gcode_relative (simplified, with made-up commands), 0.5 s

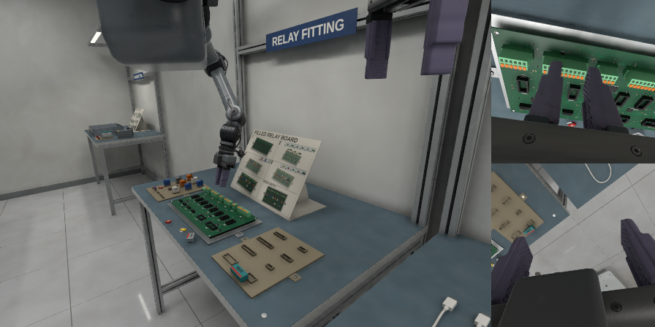R 330 -360 462, 0 0 -100, 0 -100 0, 94. L 105 340 76, -25 -13 -96, 47 -88 0, 24. Base. Camera 94 -671 443, 11 95 -28, 99 -13 -4

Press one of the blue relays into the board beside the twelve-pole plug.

T2 G91 G1 X-65.8 Y119.4 Z-11.2 A5.3 B-10.0 C-1.0 S24.3
